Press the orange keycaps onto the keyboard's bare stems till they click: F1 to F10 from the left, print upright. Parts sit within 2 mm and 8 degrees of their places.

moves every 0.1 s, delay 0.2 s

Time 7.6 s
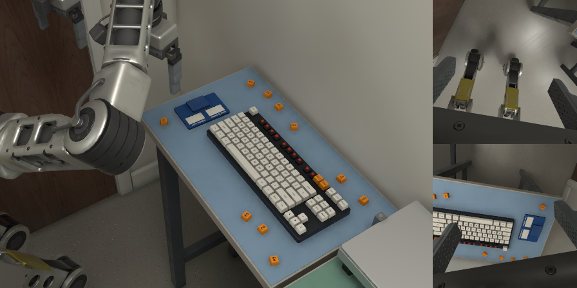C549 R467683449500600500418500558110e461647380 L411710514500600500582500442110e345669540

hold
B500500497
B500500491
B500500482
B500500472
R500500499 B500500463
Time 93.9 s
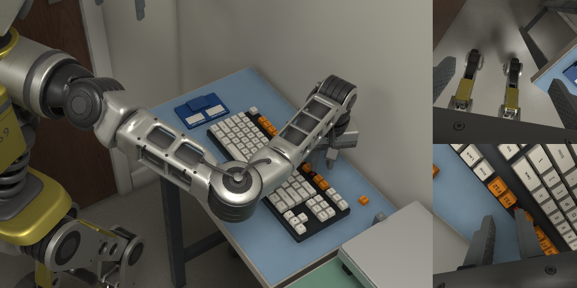C549 R557747448500600502400500496024e506697396 L441710539500600500587500450110e373669559

R533507480499541499500
R523509486499536499500
R512509492500526500500
R505507497500516500500
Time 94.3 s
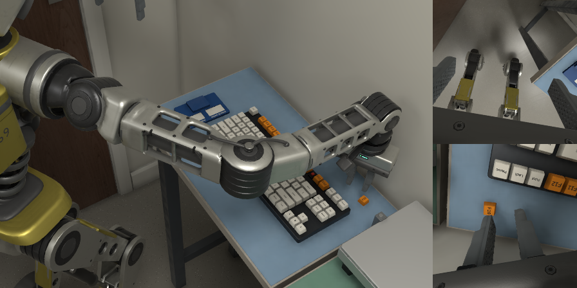C549 R574748437500600501419500558024e511687402 L441710539500600500587500450110e373669559

R501504500500507500500
hold
hold
R500508500500500500500
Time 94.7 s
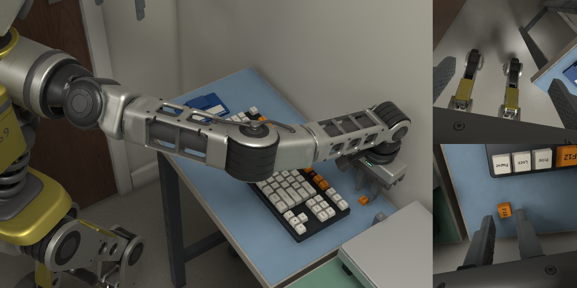C549 R578751435500600501438500578024e513683405 L441710539500600500587500450110e373669559

R500516500499501500500
R501517500
R501513501
R500507500
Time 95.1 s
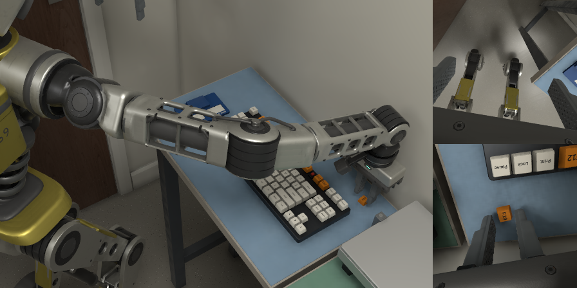C549 R578755435500600500438500579024e513683407 L441710539500600500587500450110e373669559

R500503500500500500487
hold
hold
hold
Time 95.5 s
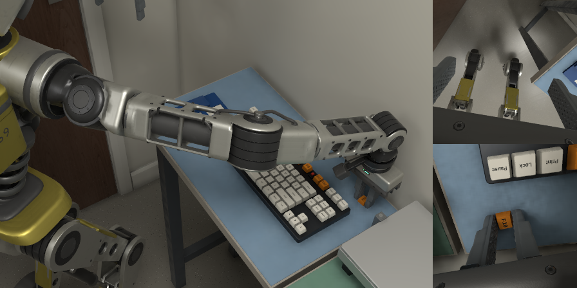C549 R578758435500600500438500579017e514682409 L441710539500600500587500450110e373669559

R500500500500500500494
R500492500
R499482500500497500500
R498478500500478500500
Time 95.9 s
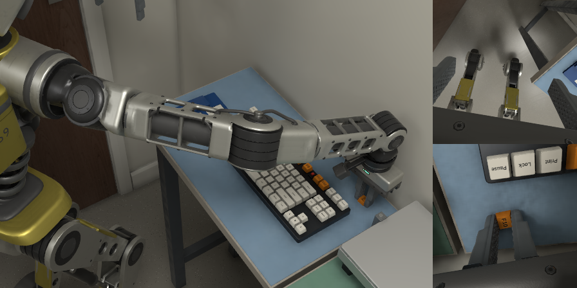C549 R578758435500600500438500579016e514682409 L441710539500600500587500450110e373669559

R497479500500458500500
R493482500500449500500
R490485501500446500490
R487487502500444500500
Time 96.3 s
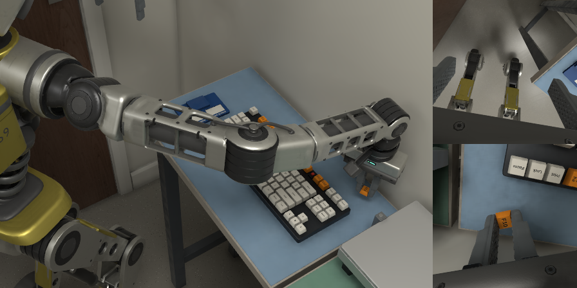C549 R577749435500600500411500546016e512684405 L441710539500600500587500450110e373669559

R485489503499443500500e494516490
R483492504499444500500
R482495505500444500500
R482496507500444501500
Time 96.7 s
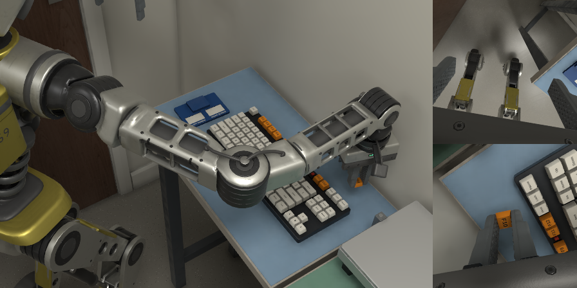C549 R571743436501600500407501464016e509693399 L441710539500600500587500450110e373669559

R481497507500444501500
R482498508500444500500
R483500509500444500500
R484501509500444500500
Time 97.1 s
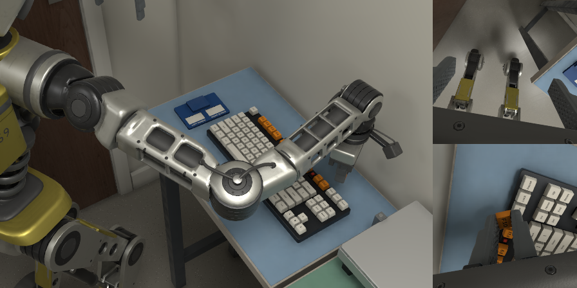C549 R563742439500600500465500406016e507698396 L441710539500600500587500450110e373669559

R485501510500444500500e497500496
R486502510500444501500
R488503510500444501500
R491505509501444500500
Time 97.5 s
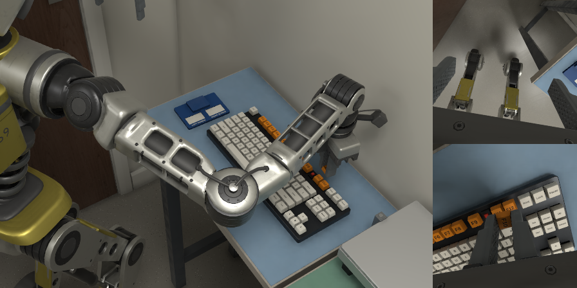C549 R556742443500600500547500412016e505700394 L441710539500600500587500450110e373669559

R493506508501444500500
R494507507500444500500
R496508507500445500500
R498509505500451500500
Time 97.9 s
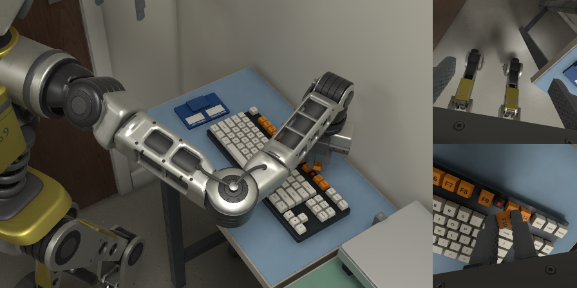C549 R552744447500600500597500477016e505700394 L441710539500600500587500450110e373669559

R499509502500459500500
R500507501500471500500
R500505500500482500500
R500502500500492500500
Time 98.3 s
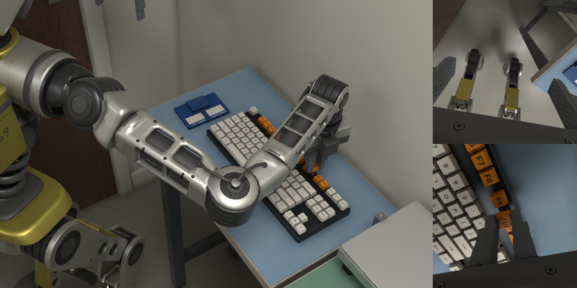C549 R551748449500600500590500544016e505699394 L441710539500600500587500450110e373669559

hold
hold
R500505500500499499500
R501509499500498499500e499499498
